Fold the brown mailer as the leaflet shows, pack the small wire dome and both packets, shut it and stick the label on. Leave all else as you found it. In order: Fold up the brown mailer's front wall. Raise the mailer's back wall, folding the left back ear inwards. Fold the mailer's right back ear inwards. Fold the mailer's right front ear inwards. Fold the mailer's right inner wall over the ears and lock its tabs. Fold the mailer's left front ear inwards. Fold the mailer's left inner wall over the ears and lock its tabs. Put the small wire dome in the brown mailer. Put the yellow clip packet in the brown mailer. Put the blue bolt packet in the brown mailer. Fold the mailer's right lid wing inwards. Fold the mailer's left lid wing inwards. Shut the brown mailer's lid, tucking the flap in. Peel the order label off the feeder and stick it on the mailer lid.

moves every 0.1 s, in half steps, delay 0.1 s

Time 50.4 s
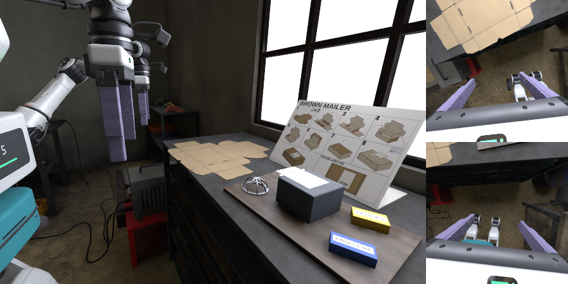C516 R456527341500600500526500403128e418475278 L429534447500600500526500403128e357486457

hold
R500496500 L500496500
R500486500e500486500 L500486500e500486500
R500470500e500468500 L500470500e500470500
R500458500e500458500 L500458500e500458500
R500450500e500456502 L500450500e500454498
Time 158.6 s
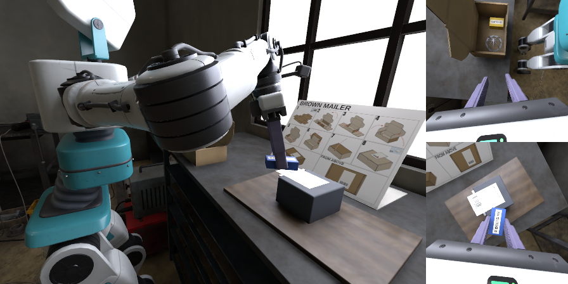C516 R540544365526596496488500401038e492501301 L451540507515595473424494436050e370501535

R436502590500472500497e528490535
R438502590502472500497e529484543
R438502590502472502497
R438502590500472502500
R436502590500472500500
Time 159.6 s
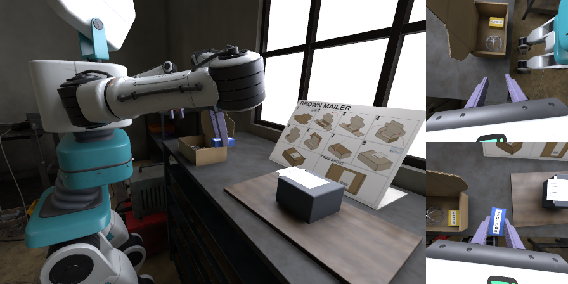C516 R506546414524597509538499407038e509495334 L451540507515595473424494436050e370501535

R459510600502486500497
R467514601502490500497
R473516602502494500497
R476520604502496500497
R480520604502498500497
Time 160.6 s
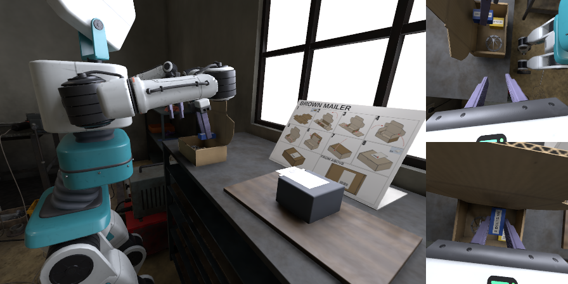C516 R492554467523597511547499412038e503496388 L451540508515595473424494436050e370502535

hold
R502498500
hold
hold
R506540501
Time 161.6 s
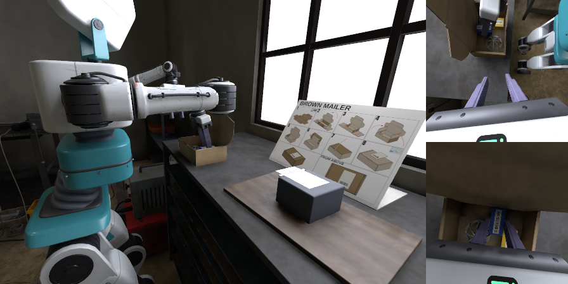C516 R493573467523597512547500412038e504506388 L451540507515595473424494436050e370501535

R500516500
R500506500500500500500
hold
hold
R500500500500500500500
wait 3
R500500500500500500510
R500500500500500500509
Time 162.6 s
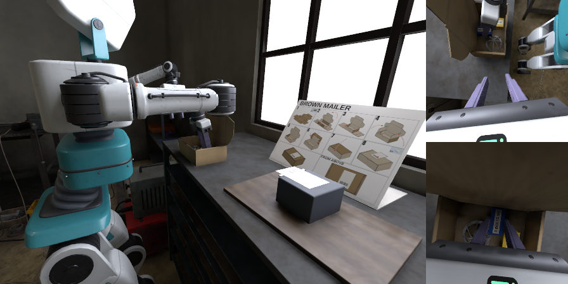C516 R493575467523597513547500412038e504506388 L451540507515595473424494436050e370501535

hold
hold
hold
hold
hold
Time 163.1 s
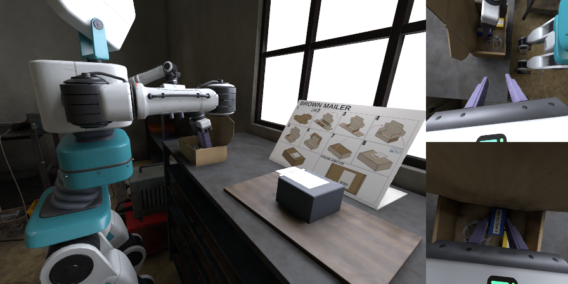C516 R493575467523597513547500412047e504506388 L451540507515595473424494436050e370501535

hold
R500484500
R500442500
R498422500
R498452500
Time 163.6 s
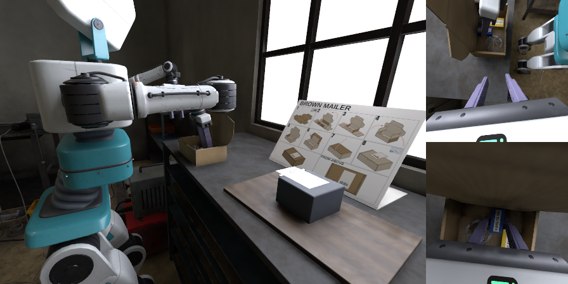C516 R493567467523596513547501412047e504504388 L451540507515595473424494436050e370501535

R500488500
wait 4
R500502500
hold
hold
R498458496498500500508 L525518477500508496530
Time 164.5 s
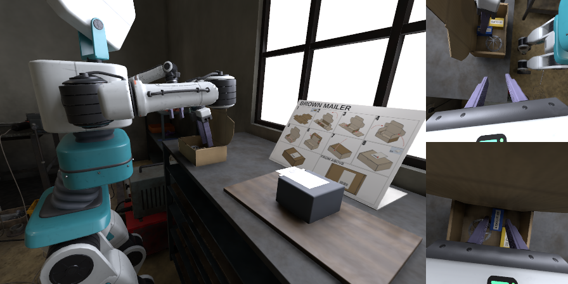C516 R493564467523597513547500412047e504501388 L451540507515595473424494436050e370501535

R497418488498498502500 L552538451501518494500
R504416460495492506500e510454465 L561546440501522494500
R514440431493486509500 L560544444499520492500
R520458414491482511500 L552544451499518494500
R526468410489478511500 L540544462501514494500
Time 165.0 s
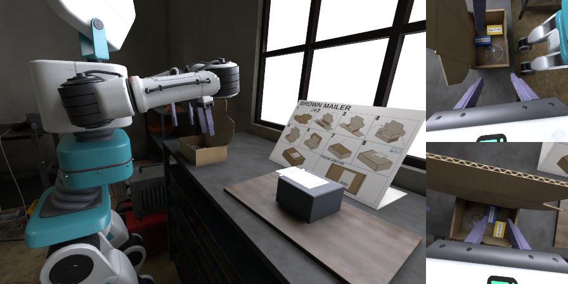C516 R494548459519598511552499415055e506493381 L463549496516594471415498447080e382504535

R545474420487470509500 L524542481500506496500
R563478437487462509500 L507538495
R575484462489456505500 L500538500
R578488482492450503500 L500536500e494504501
R568494503494446499500 L500522500e494498501
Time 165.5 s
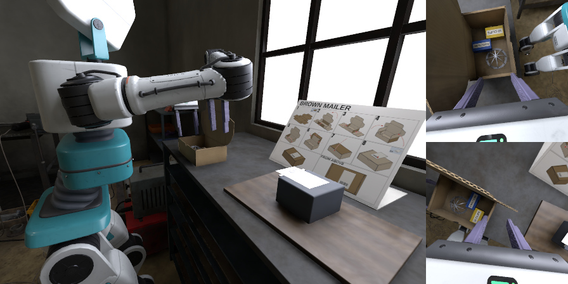C516 R508541441509599505576497435055e510493365 L468560491516594470412500453080e387509534

R548500521494448497500 Le500502500
R517504542496466498500
R490502551498486498500
R488500537500496498500
hold
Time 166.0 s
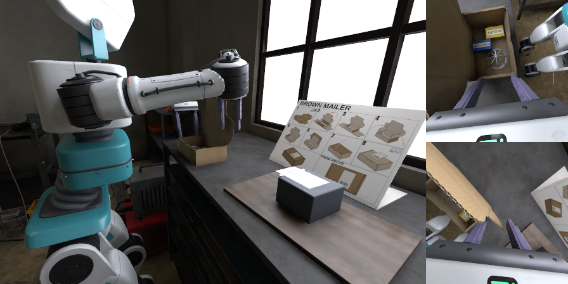C516 R516540447507600504594495465055e509493372 L468561491517593469412500453080e386508534

hold
hold
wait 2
R502502502
R504502504
hold
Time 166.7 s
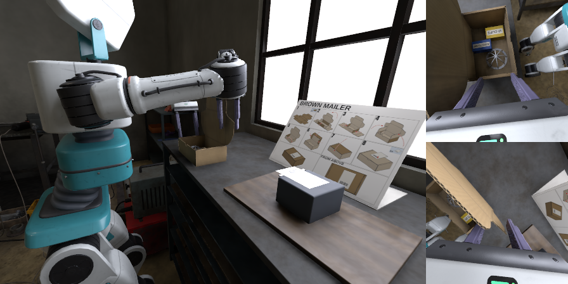C516 R516540449508600504594494466055e508493373 L468561491517593469412500453080e386508534

hold
hold
R498502504500514500500e498490498
R493500507502530500500
R491498507502536502500
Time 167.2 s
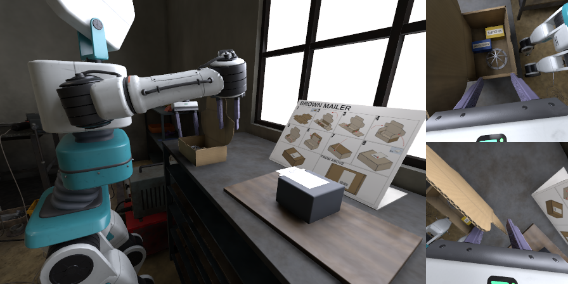C516 R515540449508600504591494459055e508492374 L468561491517593469412500453080e386508534

R491500505504536502500
R492502501504536502500
R492502499502536502500
R492500499502534502500
R492500501502534500500
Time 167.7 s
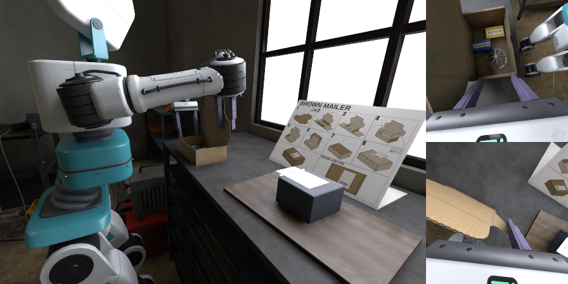C516 R512540449508600504570497429055e508492374 L468561491517593469412500453080e386508534

R492498503504536500500
R492498503504536502500
R487500505504536502500 L498520502
R481500508504536500500
R466500520502528500500
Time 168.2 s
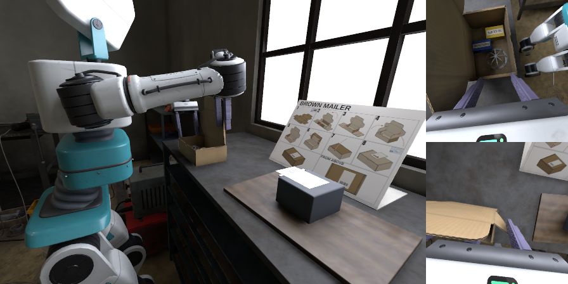C516 R509540450508600504546500411056e508492374 L468561491517593469412500453080e386508534

R454500533502518502500e488490533
R453500547500506502500e481488544
R462502554500496500500
R480502558500488500500
R497502560500484500500
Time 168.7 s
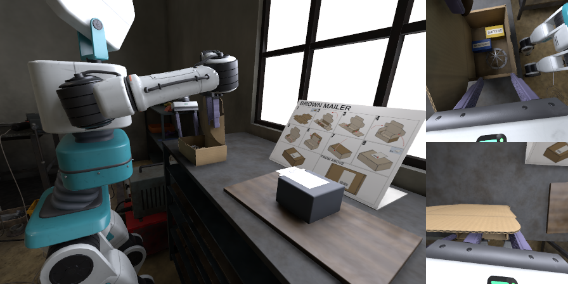C516 R499540460508600504538500407056e504490383 L468561491517593469412500453080e386508534

R512502552500484500500
R520502540500488500500
R521502526500492500500
R513500511
R486486484500490498500
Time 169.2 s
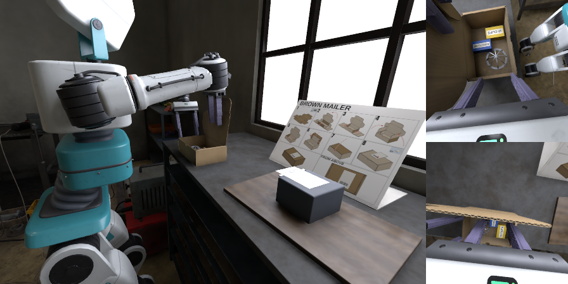C516 R502540470507600504547500412055e498490394 L468561491517593468412500453080e386508534

R460472459500482498500e518482462
R461462455498476500500e515470457
R476460463496470500500e506460466
R487460468496468500500e501462474
R491460471496468500500e499466474
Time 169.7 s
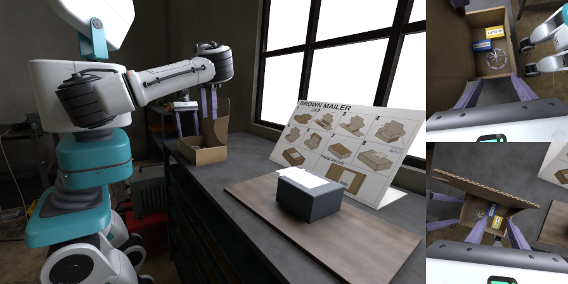C516 R494530460508600505567498425055e501482385 L468561491517593468412500453080e386508534

R493460471496470500500e497462473
R495462475496472500500e495462473
R496476485498482500500e496476483
hold
hold
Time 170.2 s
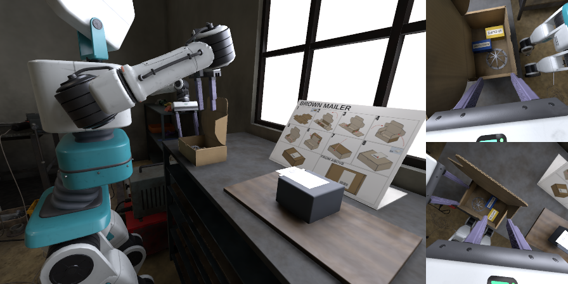C516 R492522454509600505580496440055e500475380 L468561491517593468412500453080e386508534

hold
hold
R508508481504476502525 L497474506506498503475
R516514462510450501500 L493430513508494505500
R518514450514440502500 L491404525513478507500
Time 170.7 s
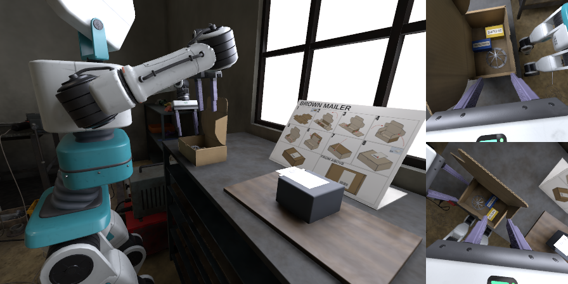C516 R494524451506599509589498455055e504478374 L468554492516594471413500451068e387505534

R514512449512440501500 L484414538521462510500
R513514451512442501500 L496444540519452512500
R513516453512442501500e518538426 L511472529511446511500
R513524455512442501500e512536427 L522490521507442511500
R508538465512442501500 L524496517507442509500
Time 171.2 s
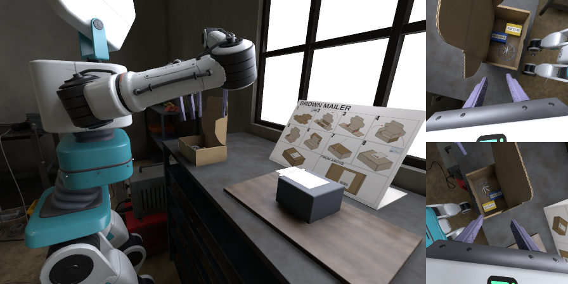C516 R498527439498598522600501504080e510487357 L468540500515598489438500421055e390497533

R499566490512450501500 L525498515505442507500
R493594513512460503500 L526500517505440507500
R489606525510468503500 L528502519505440507500e538478484
R489600523510474501500 L532502518505450507500
R492578515508484501500 L542500523508488505500
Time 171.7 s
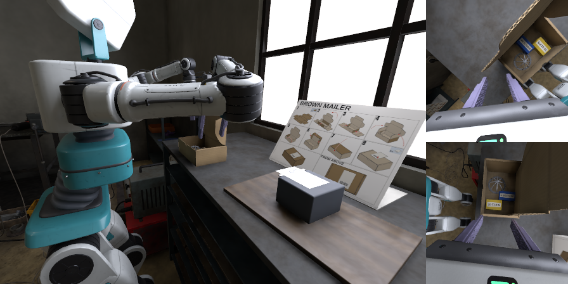C516 R496551440485594529589500545080e512505347 L476540505509600502493503400055e401492529

R497556506 L550500524508526505500
R500546500 L547502495504532502500
R500542500500500500500 L540502464502518500500
R500526500 L524500466
hold
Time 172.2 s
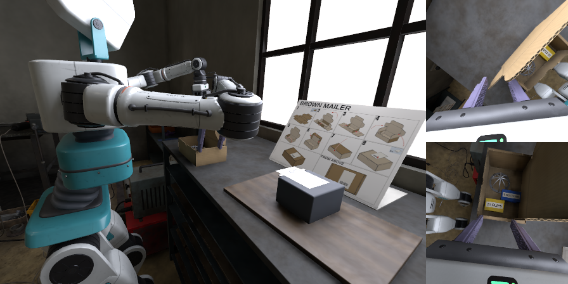C516 R496560440483593532588500547080e512511346 L486540503507600504476506403055e413491523

hold
hold
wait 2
L504502502
hold
L504502502
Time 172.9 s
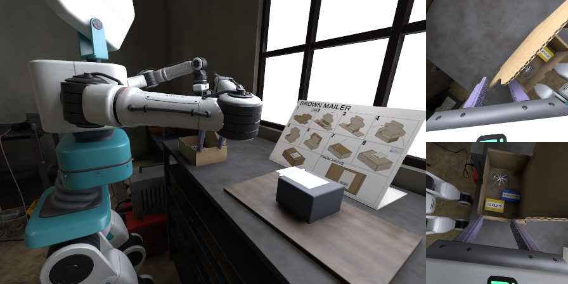C516 R496560441483593532588500547080e512511345 L486540503508600504477506403055e412491524

hold
L502502502500502500500
hold
L502500498498492500500
L503500492498476500500
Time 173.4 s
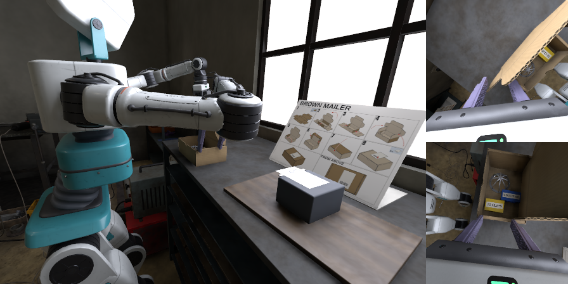C516 R496560441483593532588500547080e512511345 L487540503508600504478506403055e412491524

L503502488498468500500
L501502490498466500500
L499500492496464498500e498492500
L497500492496464498500e494492501
L495500493496464500500e494492501
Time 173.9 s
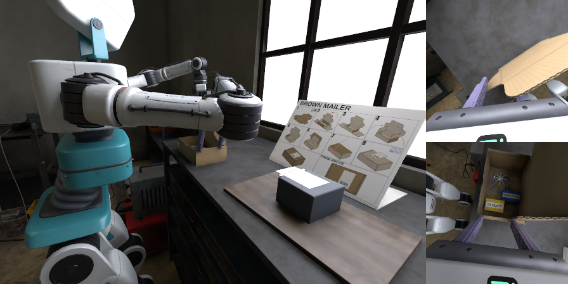C516 R496560441483593532588500547080e512511345 L486540500508600504507504400055e413490523

L497500494496464500500
L497500494496464498500
L497500494498464498500
L497498490498464498500
L496498483496464498500
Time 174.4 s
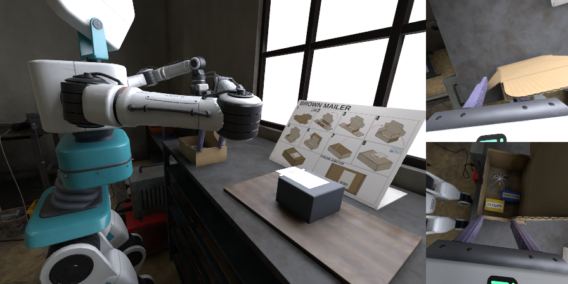C516 R496560441483593532588500547080e512511345 L484540498508600505540501408055e412489523

L495500471496468498500
L497502453498476500500
L507500438498488500500
L519500436500500500500
L530502445500508502500
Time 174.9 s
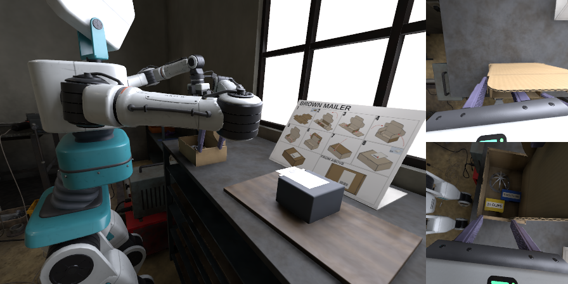C516 R496560440483593532588500547080e512511345 L484539487508600505558499418055e414488522

L543502458500514502500
L549504473500516500500
L549502489500514500500
L540502500500510500500
L528502505
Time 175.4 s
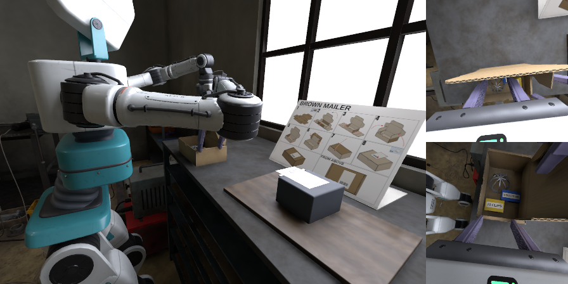C516 R496560441483593532588500547080e512511345 L496539479507600504548501412055e427488512

L498494502500506498500e491490505
L456480493500514500500e469484523
L437466491502522500500e463480526
L448462498502528500500
L463458506502530502500
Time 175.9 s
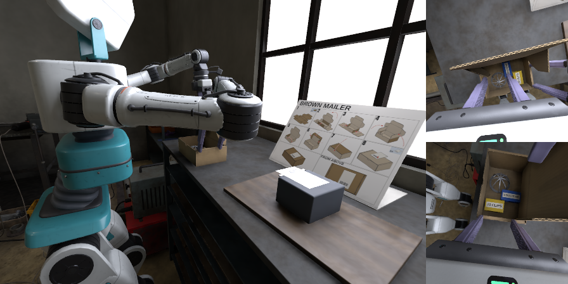C516 R496560441483593532588500547080e512511345 L487534478509600505537501407055e422485515

L471458511502530504500
L473460511502532504500e475468505
L473462511502532502500e467458504
L479468508502524502500e476468501
L491486505
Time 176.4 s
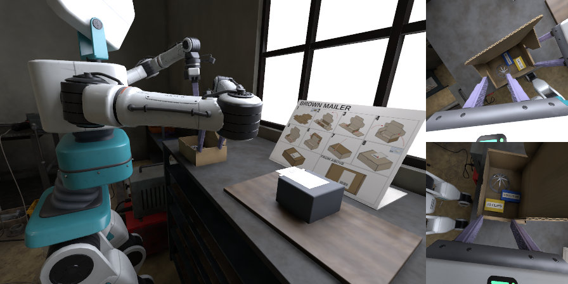C516 R496560441483593532588500547080e512511345 L479522480508600504507503400055e414477518

hold
L502502502500500500500
L502502500
hold
hold
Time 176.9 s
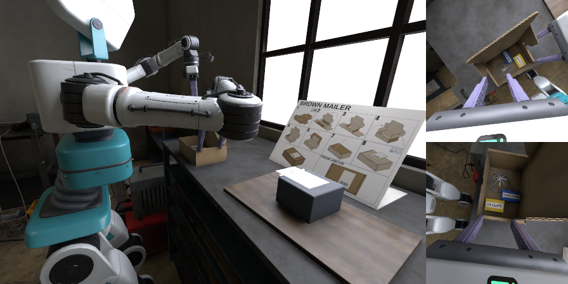C516 R496560441483593532588500547080e512511345 L478522480508600504506504400055e413477518

hold
L504502500
hold
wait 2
L502492500507522493539
L504482498514544485500
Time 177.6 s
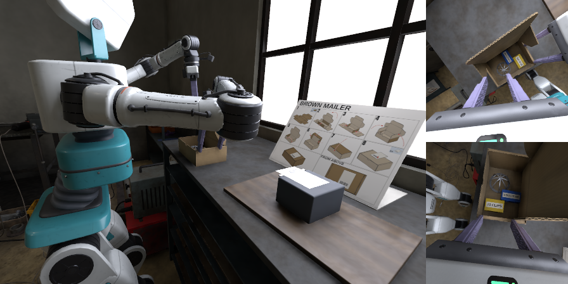C516 R496560441483593532588500547080e512511345 L479521480510599505500505400055e413476518

L504476498518552482500
L504476496518552482500
L504478496518552484500e477492510
L504480496518550484500
L508482497520550482500
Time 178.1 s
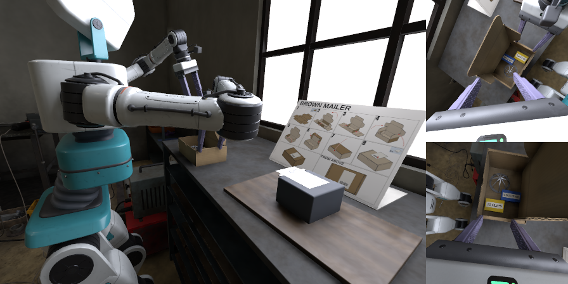C516 R496560441483593532588500547080e512511345 L479515479529595512459524412094e409475520

L515484496524548481500
L522492500528546481500
L530500501530542479500
L542514505530538479500
L551530510528532481500
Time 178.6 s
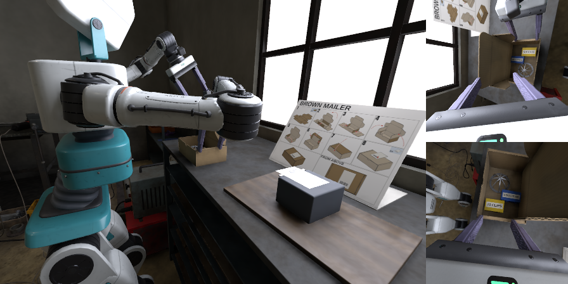C516 R496560441483593532588500547080e512511345 L484513478552583518435553445094e404477523

L561554517517518488500
L560568519506506497500e518530504
L537558508500502502500
hold
L502530498
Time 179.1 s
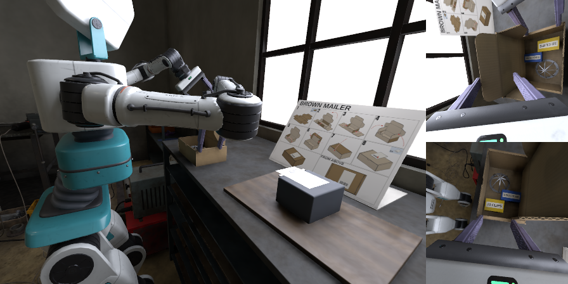C516 R496560441483593532588500547080e512511345 L496524481562576521434565461094e407482524

hold
hold
hold
L502500502
hold
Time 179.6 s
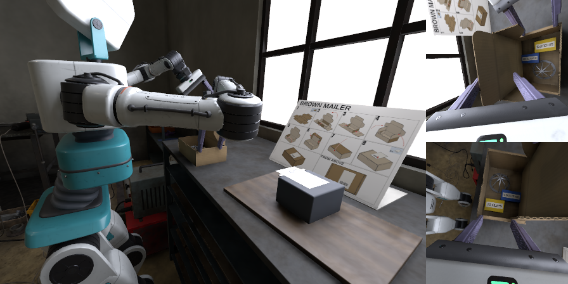C516 R496560441483593532588500547080e512511345 L497525481561577520433563460094e407484524

L502500502
hold
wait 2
L506502503500500500460
L508502503502500498460
L508502503502500496460
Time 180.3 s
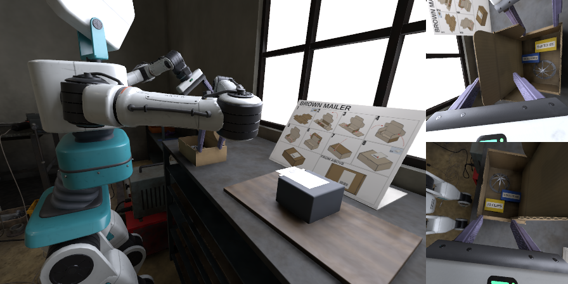C516 R496560441483593532588500547080e512511345 L497524482561577520434563460094e407484524

L508502503
L508502505500500498460
L508508505502500498460
L517510510505498492460
L529510515507498487460
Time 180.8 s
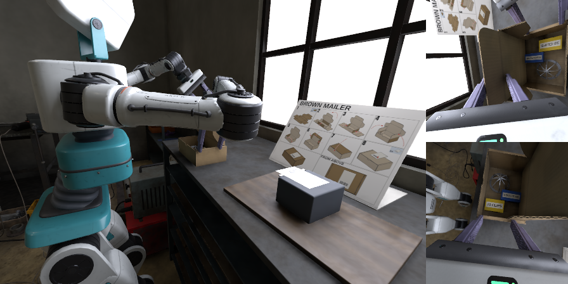C516 R496560441483593532588500547080e512511345 L499524483564574522436567461043e407484524

L542518523510498483476
L549522526512498479500
L551524528513498477500
L548526523512498479500
L530520515509500487500
